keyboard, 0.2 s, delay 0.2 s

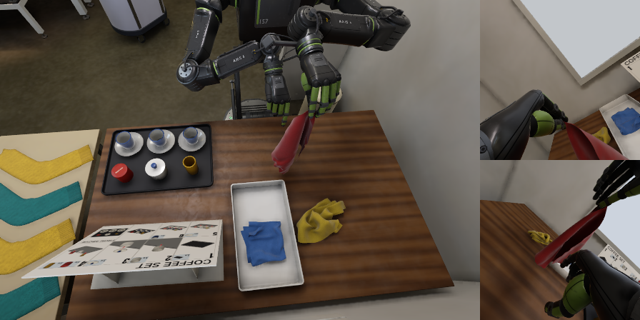R 145 627 495, 3 97 -24, 21 -24 -95, 50, tips 15 4 124, 15 94 126, 6 44 75, -10 40 66, -21 39 60. L 192 447 362, 12 83 -54, -17 55 81, 0, tips 13 -44 125, 22 -51 126, 5 -51 127, -13 -47 122, -27 -49 110. Base. Camera 802, 1 90 44, 100 -1 0

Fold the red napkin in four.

R> d4 w1 k2 q2 j5 x3 thumb 0 2 0
